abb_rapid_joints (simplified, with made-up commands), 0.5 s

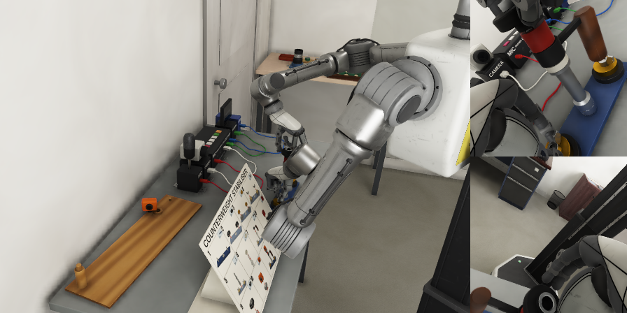R joints 73 20 -79 83 108 -99 -119, 517 -7 1012, 0 0 -100, -96 -27 0, 57, tips 13 14 134, 25 87 135, 6 87 136, -11 44 71. L joints 15 24 -62 108 -10 -76 68, 486 62 871, 0 -1 -100, -100 6 0, 2, tips 16 -37 135, 20 -62 136, 7 -48 68, -11 -46 60. Torso joints 912. Base. Camera -338 1028 1703, 65 -59 -48, -66 -75 3
T_ROB_R: MoveAbsJ [73.2,20.1,-78.9,83.1,107.9,-98.8,-118.7], v10, fine, tool0;
T_ROB_R: g_MoveTo 56.6;
T_ROB_R: Set_thumb [12.6,14.2,134.0];
T_ROB_R: Set_index [25.5,86.8,135.4];
T_ROB_R: Set_middle [6.3,87.2,135.6];
T_ROB_R: Set_ring [-10.8,43.6,70.9];
T_ROB_L: MoveAbsJ [14.8,24.2,-61.6,107.6,-9.5,-75.6,67.6], v10, fine, tool0;
T_ROB_L: g_MoveTo 1.5;
T_ROB_L: Set_thumb [16.3,-37.4,134.7];
T_ROB_L: Set_index [20.2,-61.9,135.6];
T_ROB_L: Set_middle [7.1,-48.5,67.7];
T_ROB_L: Set_ring [-10.8,-46.2,60.3];
Set_torso [912.1];
Set_base [0.0,0.0,0.0];

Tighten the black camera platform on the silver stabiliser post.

T_ROB_R: MoveAbsJ [73.3,20.0,-78.9,82.5,108.0,-99.0,-119.1], v10, fine, tool0;
T_ROB_R: g_MoveTo 47.4;
T_ROB_R: Set_thumb [13.6,20.3,133.9];
T_ROB_R: Set_index [25.5,80.8,135.4];
T_ROB_R: Set_middle [6.3,81.2,135.6];
T_ROB_R: Set_ring [-11.3,43.6,70.8];
T_ROB_L: MoveAbsJ [14.4,24.1,-61.9,106.0,-10.3,-74.4,68.1], v20, fine, tool0;
T_ROB_L: g_MoveTo 0.0;
T_ROB_L: Set_thumb [19.3,-60.4,126.7];
T_ROB_L: Set_index [20.6,-43.0,127.6];
T_ROB_L: Set_middle [7.1,-48.4,67.7];
T_ROB_L: Set_ring [-10.8,-46.1,60.6];
Set_torso [911.3];
Set_base [0.0,-0.1,0.0];
